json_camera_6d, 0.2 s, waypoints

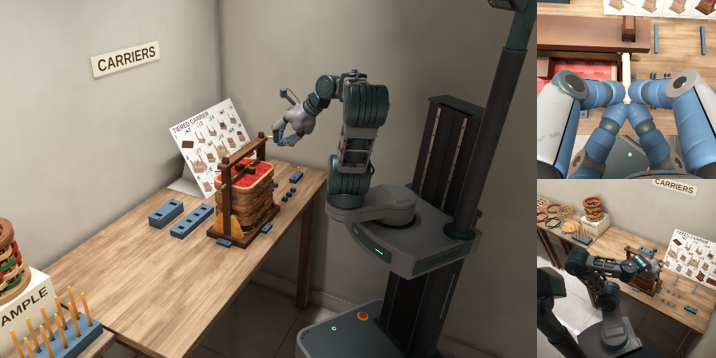R 41 -130 1371, -55 53 65, 81 16 56, 5, tips 0 -14 156, 15 0 156, 0 10 157, -8 0 158. Base. Camera 1646, 2 -87 -49
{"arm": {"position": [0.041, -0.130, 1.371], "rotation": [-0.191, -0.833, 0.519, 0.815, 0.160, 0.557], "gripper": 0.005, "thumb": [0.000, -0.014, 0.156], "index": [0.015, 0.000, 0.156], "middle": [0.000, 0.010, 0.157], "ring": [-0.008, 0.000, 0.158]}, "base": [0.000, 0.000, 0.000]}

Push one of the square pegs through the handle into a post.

{"arm": {"position": [0.041, -0.130, 1.373], "rotation": [-0.178, -0.843, 0.507, 0.843, 0.135, 0.520], "gripper": 0.000, "thumb": [0.000, -0.004, 0.151], "index": [0.001, 0.000, 0.148], "middle": [0.000, -0.008, 0.146], "ring": [0.011, 0.000, 0.145]}, "base": [0.000, 0.000, 0.000]}
